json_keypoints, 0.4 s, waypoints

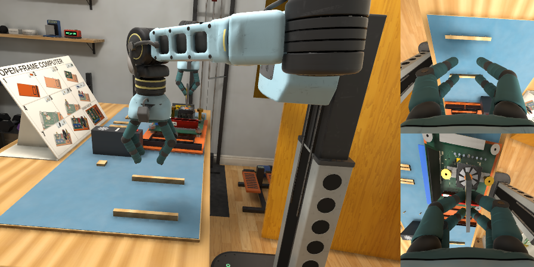R 367 -204 172, 0 -1 -100, -99 -13 0, 0, tips 18 -7 130, 19 9 130, -19 9 131, -19 -7 131. L 402 320 142, 0 0 -100, 100 4 0, 31, tips 19 24 131, 19 -23 131, -19 -24 131, -19 24 131. Base. Camera 291 857 396, 1 -94 -35, -100 -4 6
{"right": {"points": [367.3, -202.0, 292.2, 377.0, -202.4, 172.2, 357.2, -205.0, 172.2], "thumb": [18.3, -6.8, 129.5], "index": [18.6, 9.1, 130.1], "middle": [-18.6, 8.6, 131.0], "ring": [-18.6, -7.3, 130.6]}, "left": {"points": [401.9, 320.8, 261.6, 427.5, 321.2, 141.6, 376.7, 319.3, 141.5], "thumb": [18.7, 23.7, 131.2], "index": [18.6, -23.3, 130.9], "middle": [-18.6, -23.6, 131.3], "ring": [-18.6, 23.6, 130.8]}, "base": [0.0, 0.0, 0.000]}

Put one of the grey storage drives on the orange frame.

{"right": {"points": [358.2, -128.4, 291.3, 366.0, -122.1, 171.3, 350.8, -135.2, 171.3], "thumb": [18.3, 21.7, 109.1], "index": [18.6, -32.7, 93.1], "middle": [-18.6, -35.5, 90.0], "ring": [-18.6, 34.9, 91.2]}, "left": {"points": [402.1, 320.5, 261.3, 428.4, 321.0, 141.4, 376.6, 319.7, 141.2], "thumb": [18.7, 23.1, 131.1], "index": [18.6, -23.0, 130.9], "middle": [-18.6, -23.7, 131.2], "ring": [-18.6, 23.7, 130.7]}}
